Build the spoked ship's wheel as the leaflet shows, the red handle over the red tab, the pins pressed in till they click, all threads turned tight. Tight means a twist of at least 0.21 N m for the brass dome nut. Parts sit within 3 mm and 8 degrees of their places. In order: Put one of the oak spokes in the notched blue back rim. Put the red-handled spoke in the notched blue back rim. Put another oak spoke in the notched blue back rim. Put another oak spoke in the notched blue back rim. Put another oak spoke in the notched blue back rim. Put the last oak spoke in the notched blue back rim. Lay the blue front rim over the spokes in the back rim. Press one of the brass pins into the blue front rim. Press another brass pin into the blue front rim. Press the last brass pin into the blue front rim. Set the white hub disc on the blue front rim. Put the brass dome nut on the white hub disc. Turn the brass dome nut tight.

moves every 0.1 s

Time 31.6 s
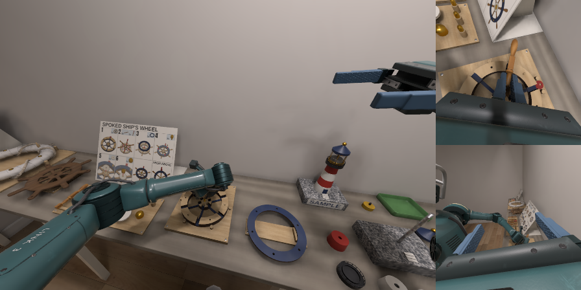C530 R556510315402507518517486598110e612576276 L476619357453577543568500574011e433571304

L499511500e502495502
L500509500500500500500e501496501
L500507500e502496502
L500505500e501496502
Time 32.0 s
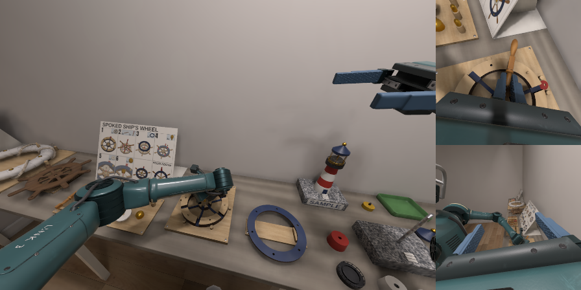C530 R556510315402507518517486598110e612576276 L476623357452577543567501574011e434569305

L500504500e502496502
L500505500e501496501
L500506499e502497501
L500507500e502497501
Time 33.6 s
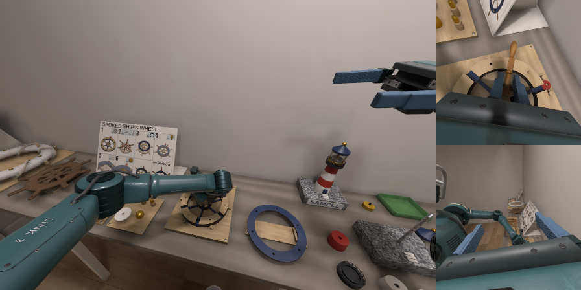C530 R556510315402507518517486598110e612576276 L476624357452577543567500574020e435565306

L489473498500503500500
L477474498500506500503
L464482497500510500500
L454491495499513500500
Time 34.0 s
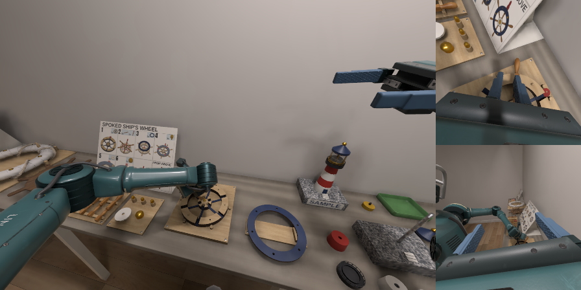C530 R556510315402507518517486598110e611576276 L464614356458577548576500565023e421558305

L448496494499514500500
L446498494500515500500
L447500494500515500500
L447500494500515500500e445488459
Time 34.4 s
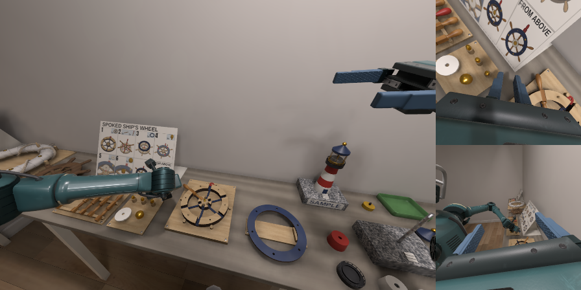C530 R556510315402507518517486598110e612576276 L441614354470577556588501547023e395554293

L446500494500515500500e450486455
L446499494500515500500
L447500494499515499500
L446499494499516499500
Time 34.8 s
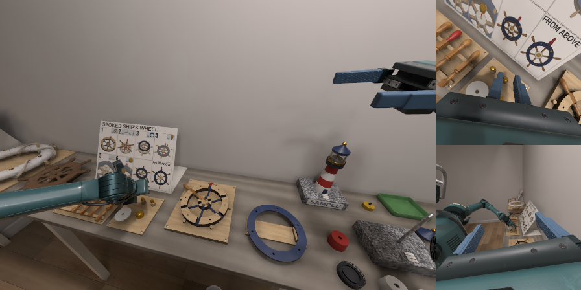C530 R556510315402507518517486598110e612576276 L418613351484578561597500526023e375549273

L446499494500516500500
L446499494500515500500
L446500494500515500500
L447500494500515500500
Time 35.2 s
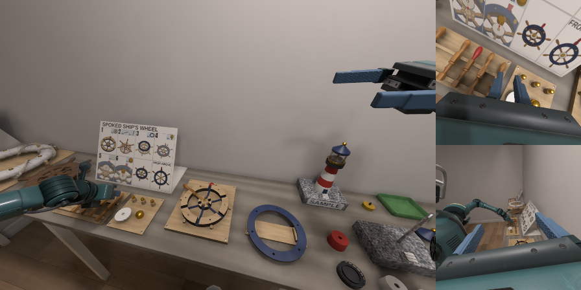C530 R556510315402507518517486598110e612576276 L397613349496578563600500506023e366547252

L449500494500515500500
L452501495500514500500
L456504496500513501500
L464509496500511501500
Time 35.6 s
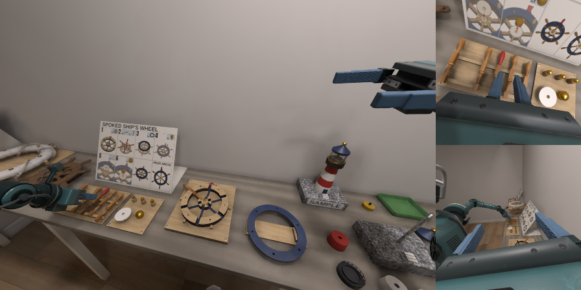C530 R556510315402507518517486598110e612576276 L374614346510578562599500484023e364546242

L476515497500508500500
L488516498
L496512499500502500500
L500505500
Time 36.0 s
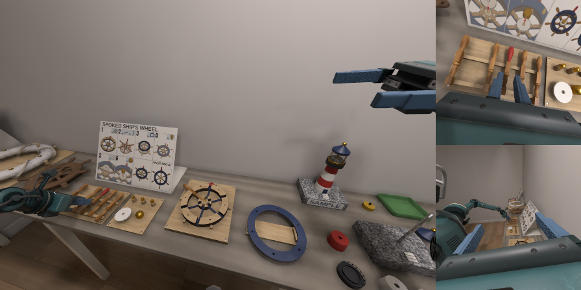C530 R556510315402507518517486598110e612576276 L370619346514578562598500479023e364547243

L500502500
hold
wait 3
L499504500
L497509499
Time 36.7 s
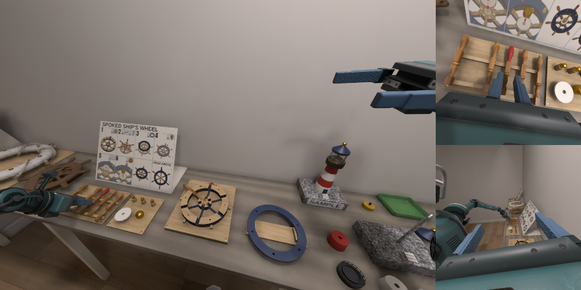C530 R556510315402507518517486598110e612576276 L369621346514578562598500478023e364548244

L498513499
L499513500
L500513500e500498507
L500510500e501498507
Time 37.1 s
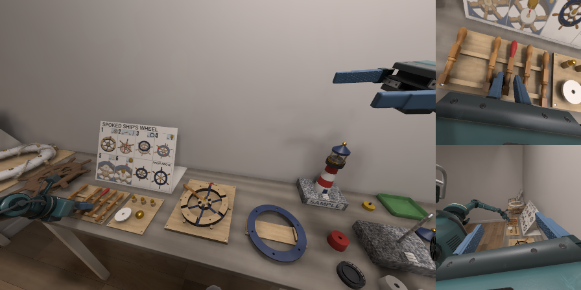C530 R556510315402507518517486598110e612576276 L369626345514578561598500478023e365548246

L499505501e501500503
hold
hold
L501499500500500500477
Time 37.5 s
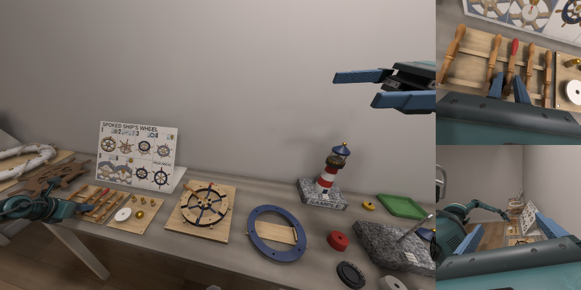C530 R556510315402507518517486598110e612576276 L369628346514578562598500478023e365548247

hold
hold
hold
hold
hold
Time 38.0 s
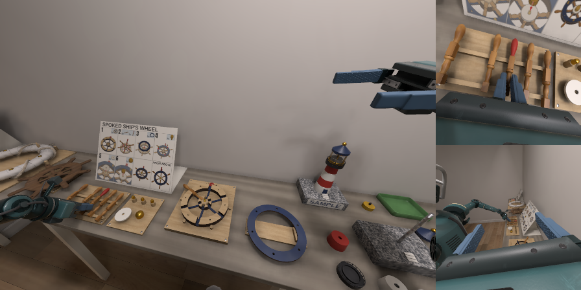C530 R556510315402507518517486598110e612576276 L369628346514578562598500478011e365548247

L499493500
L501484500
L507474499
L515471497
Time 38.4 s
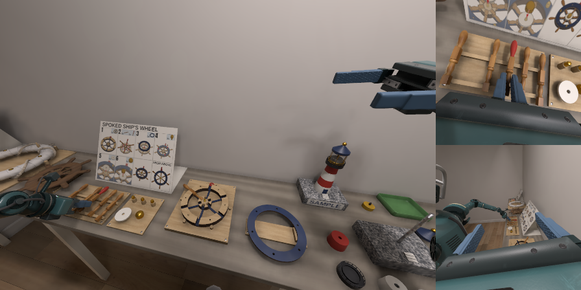C530 R556510315402507518517486598110e612576276 L370621345514578562598500479012e364547244

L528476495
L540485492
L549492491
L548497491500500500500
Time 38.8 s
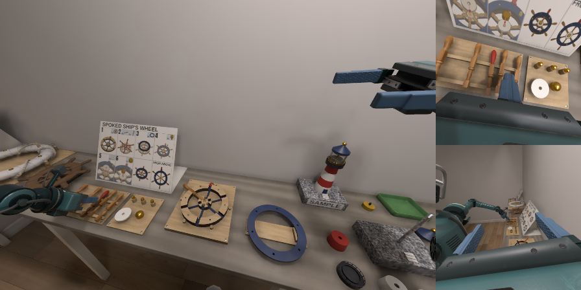C530 R556510315402507518517486598110e612576276 L383614343514578562598500479000e364546239

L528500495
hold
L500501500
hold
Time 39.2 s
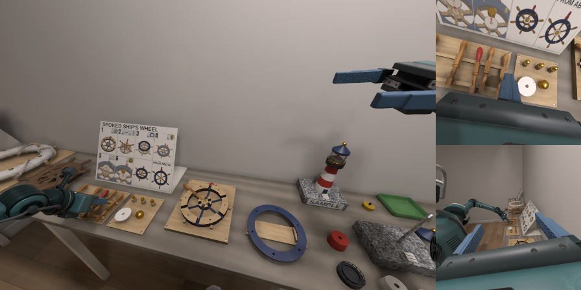C530 R556510315402507518517486598110e612576276 L393614341513578562598500479000e364546240

hold
L495499501500499500517
L487499502
L475500503500498500500
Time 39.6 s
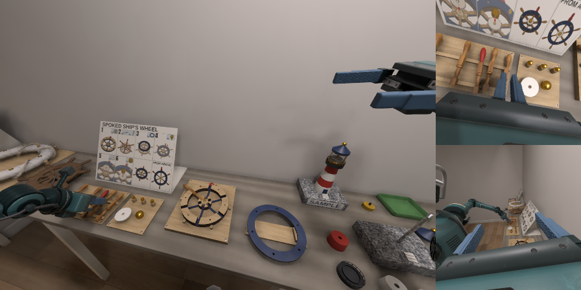C530 R556510315402507518517486598110e612576276 L389614342513578562598500480015e364546240

L466503504500497500500
L461506504500496500500
L462508504500496500500
L474512503
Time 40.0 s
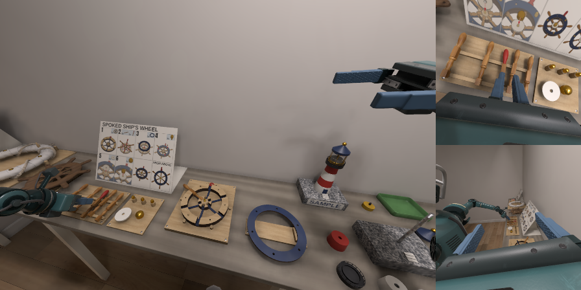C530 R556510315402507518517486598110e612576276 L373616343510578562599500485017e364546239

L488514502
L496512500500499500500
L498506500
L499503500
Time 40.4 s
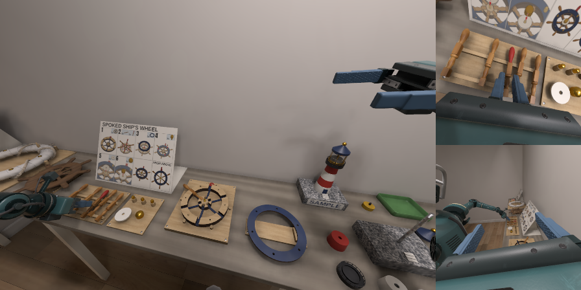C530 R556510315402507518517486598110e612576276 L372620343509578562599500486017e364547241

hold
hold
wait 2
L501505499
L501509499
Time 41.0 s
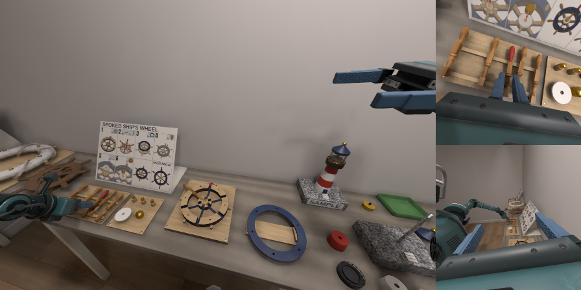C530 R556510315402507518517486598110e612576276 L372622343509578562599500486017e364547241

L500511500500499501500
L500510500
L500509500500500500500
L500507500
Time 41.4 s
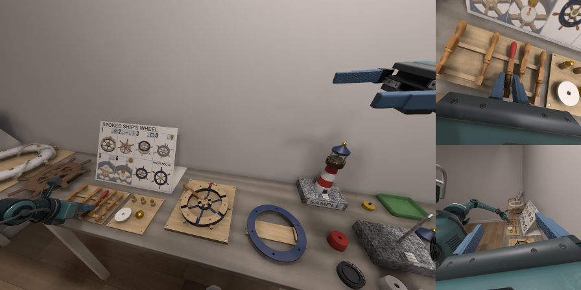C530 R556510315402507518517486598110e612576276 L372626343508578562599500486017e364548243

L500504500
hold
hold
L500500500500500500483
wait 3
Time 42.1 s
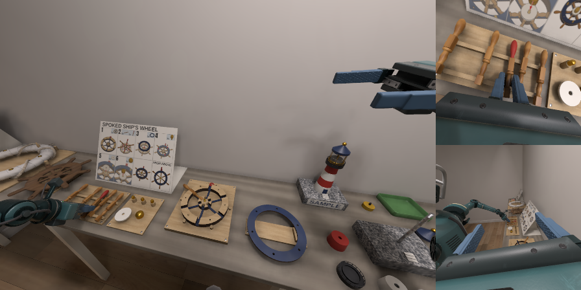C530 R556510315402507518517486598110e612576276 L372627343508578562599500486017e364548243

hold
hold
hold
hold
L500492500
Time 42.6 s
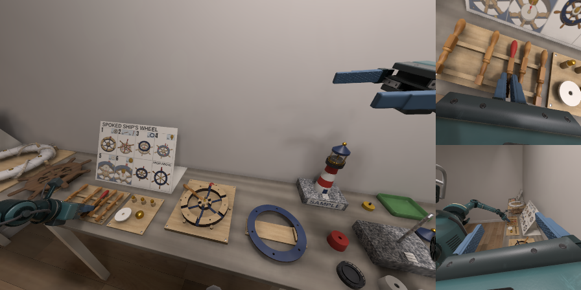C530 R556510315402507518517486598110e612576276 L372627343508578562599500486010e364548243

L501482500
L508473500
L518471498
L531477497500501500500
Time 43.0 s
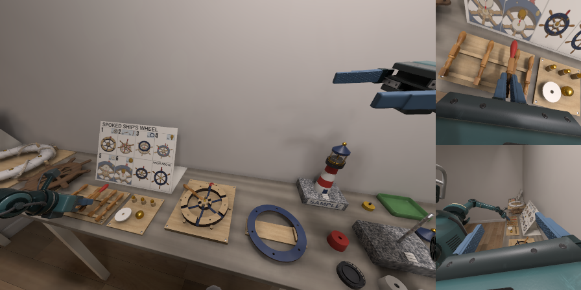C530 R556510315402507518517486598110e612576276 L377616343508578562599500486010e364546239

L544486496
L552493496499501500500
L555498496
L556501496500502499500
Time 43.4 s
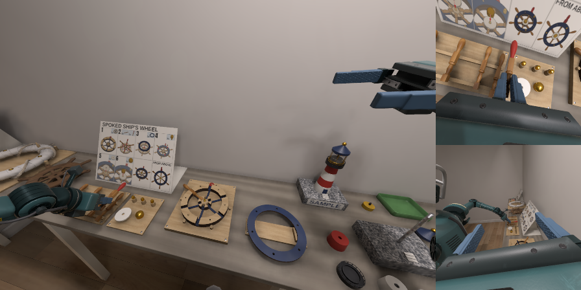C530 R556510315402507518517486598110e612576276 L399613341509578562599501485010e364547242

L556501496500502499500e503500524
L556500496e506500529
L556500498499501500500e508501534
L557501498
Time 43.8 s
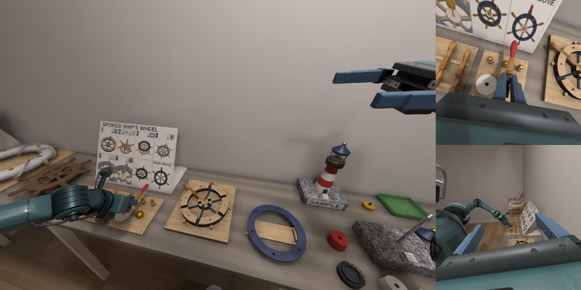C530 R556510315402507518517486598110e612576276 L424613340511579561598500482010e367547254

L557500500500501499500
L557500501500502499500
L556501503e525507546
L556501506e531504549
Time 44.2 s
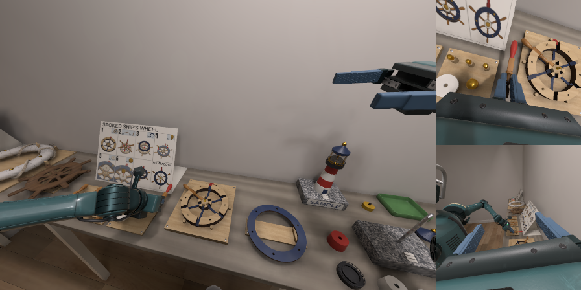C530 R556510315402507518517486598110e612576276 L448614341512579561598499481010e375550272

L555500511500501500500
L552500519
L549501526500501500500
L546501529500502500500
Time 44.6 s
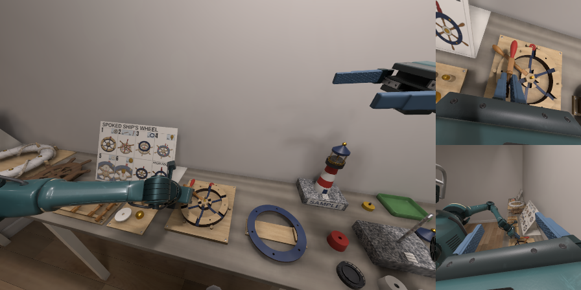C530 R556510315402507518517486598110e612576276 L470614349513579560598500480010e392553291

L544501530e543503530
L540505528e539502524
L534509524500501499500
L522515516
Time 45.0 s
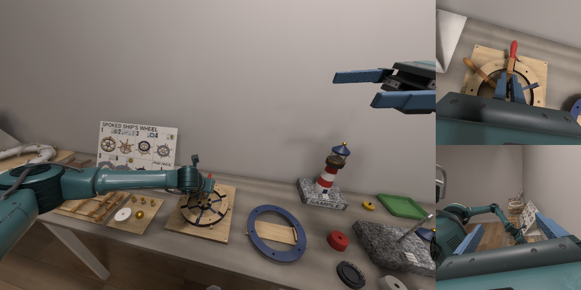C530 R556510315402507518517486598110e611576276 L486617360514579560598499478010e409555301

L512517509
L504514504
L500507501
hold
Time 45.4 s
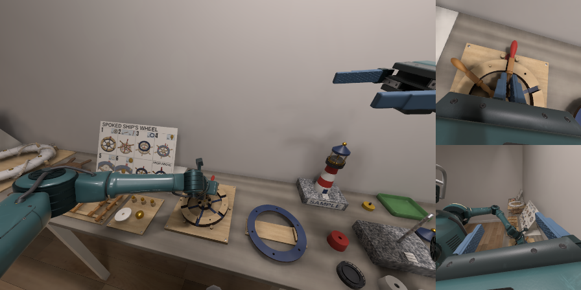C530 R556510315402507518517486598110e612576276 L488621362514579560598499478010e413559302

L499501500
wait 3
L500500501
L499500502501499500500
L499501501
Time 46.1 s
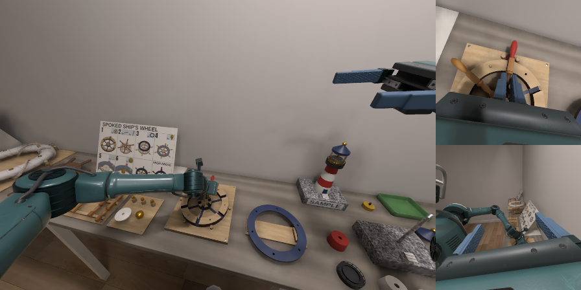C530 R556510315402507518517486598110e612576276 L488622362514579560598499478010e413559302

L500502500
L500504500
L500505500
L500506500
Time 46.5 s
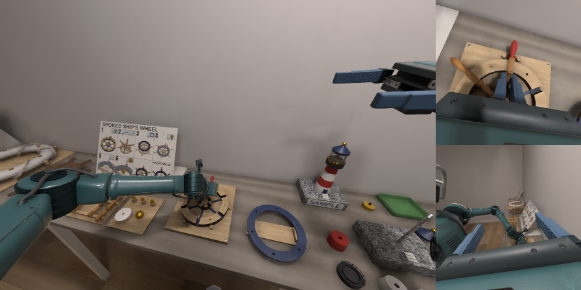C530 R556510315402507518517486598110e612576276 L488623362514578561598499479010e413560302

L500507500
L500506500
L500505500
hold
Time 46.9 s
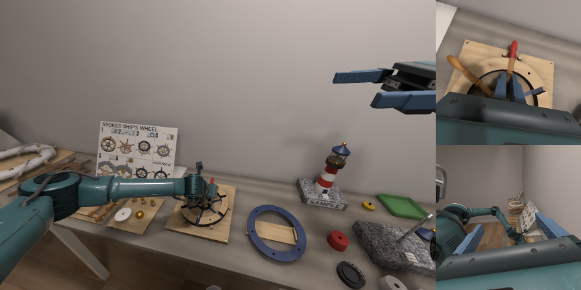C530 R556510315402507518517486598110e612576276 L488626362514578561598499479010e414561302

hold
hold
L500501500499500500510
hold
hold
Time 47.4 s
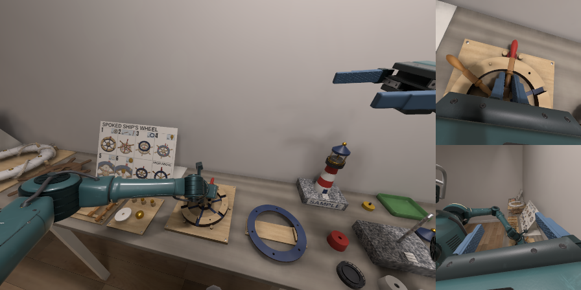C530 R556510315402507518517486598110e612576276 L488626362514579560598499479020e414562302

hold
L500495500
L500487500
L496479500e492485500
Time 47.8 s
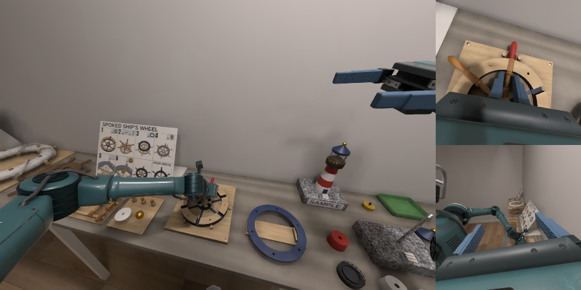C530 R556510315402507518517486598110e612576276 L488625362514579560598499479020e413560302

L489474498499500500500e486480498
L477476496496500501503
L464483494493501502500
L453491492492500502500
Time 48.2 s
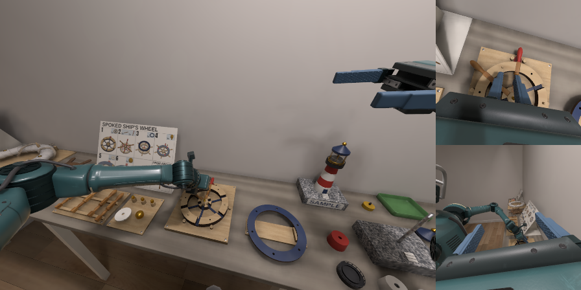C530 R556510315402507518517486598110e612576276 L479614361513582556598499478023e405552300

L447497490491500502500
L445500490491500502500e465488476
L445501490490500502500
L444500490490500503500
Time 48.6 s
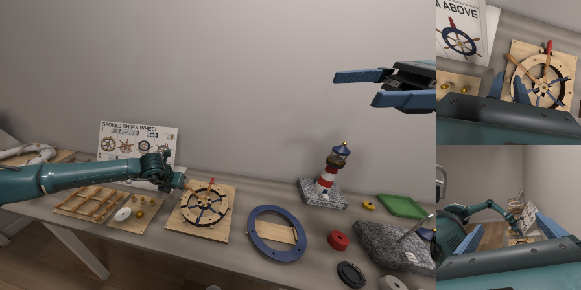C530 R556510315402507518517486598110e612576277 L455613356511589544598499478023e390548290

L445500490490500503500
L444501490490500503500
L444501490491500502500
L444501490491500502500
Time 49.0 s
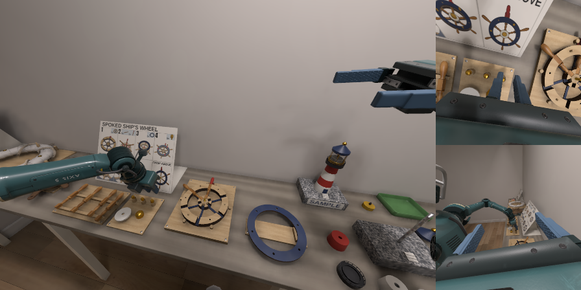C530 R556510315402507518517486598110e612576277 L434613353508594533598499478023e380546279

L444501490490500503500e487495482
L444501490490500503500e489494484
L444501490490500503500
L444501490490500502500
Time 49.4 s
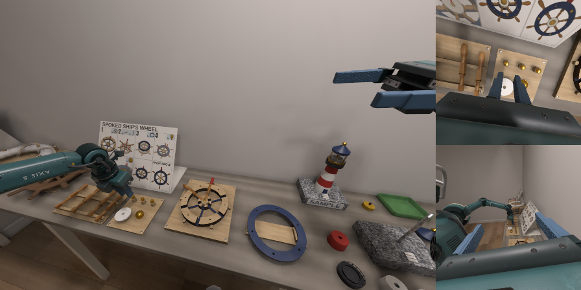C530 R556510315402507518517486598110e612576276 L407614348504598518598499479023e374545271

L445501490491500502500
L448503490491500503500
L454506491492500503500
L464511493494500502500
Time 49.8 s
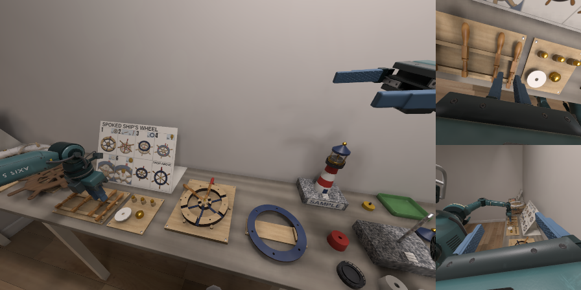C530 R556510315402507518517486598110e612576277 L385615344502600505598499478023e373545269

L476516496496500501500
L488515498498500501500
L496510500
L499505500
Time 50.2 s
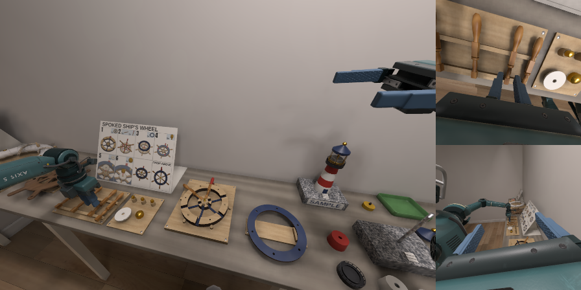C530 R556510315402507518517486598110e612576276 L378620342501600501598500479023e373547269

hold
hold
hold
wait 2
L501504500
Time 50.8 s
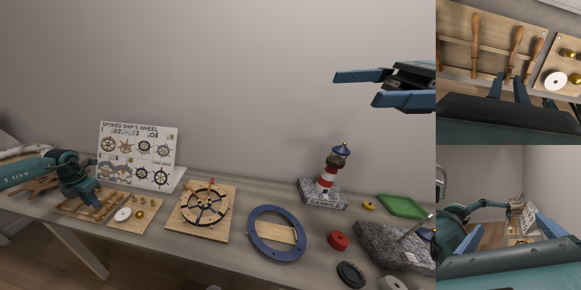C530 R556510315402507518517486598110e612576276 L378621342500600501598500479023e373547270

L502509500
L501512500
L500512500
L500512500
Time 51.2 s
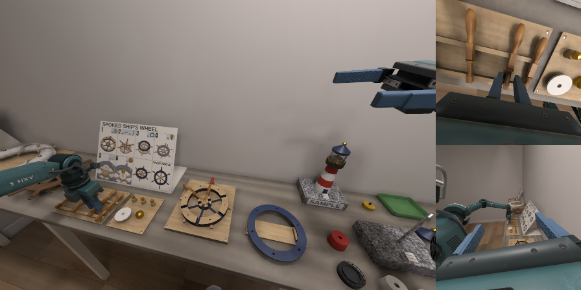C530 R556510315402507518517486598110e612576277 L379626342500600501598500479023e374549270

L500510500
L500505500
hold
hold
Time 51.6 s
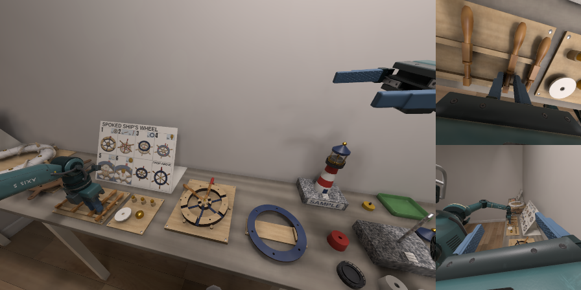C530 R556510315402507518517486598110e612576277 L379628342500600501598500479023e374550271

L500500500500500500477
hold
hold
hold
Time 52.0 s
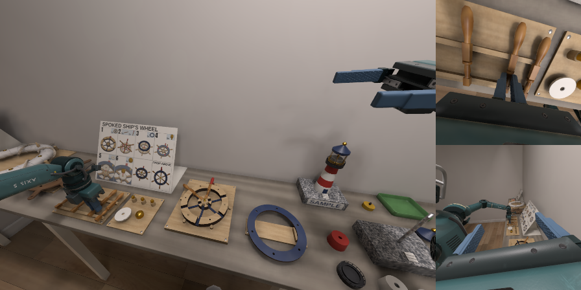C530 R556510315402507518517486598110e612576276 L379628342500600501598500479010e374550271

hold
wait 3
L500492500
L501483500500499500500
L507475500500495500500e498488499
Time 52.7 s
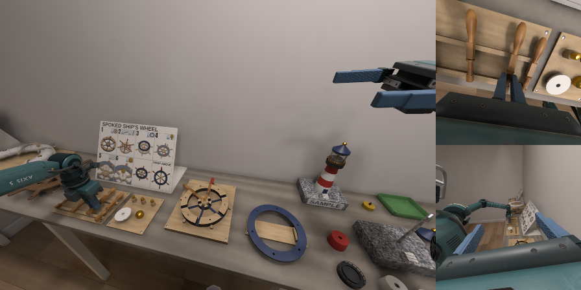C530 R556510315402507518517486598110e612576276 L379623342500600501598500480010e374549270

L514473501500491500500
L522478501500487500500
L527485501500483500500
L530492501499481500500
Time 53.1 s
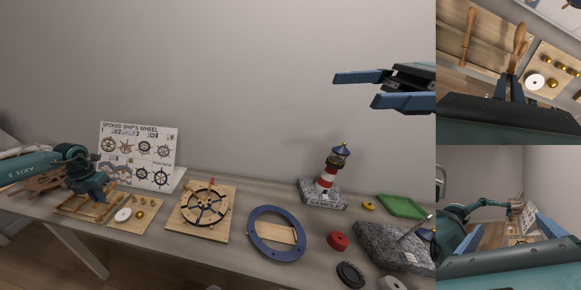C530 R556510315402507518517486598110e612576276 L389615343500600501600500501010e374545270

L530496501499481500500
L530499501500481500500
L530500501500481500500
L530500501500481499500
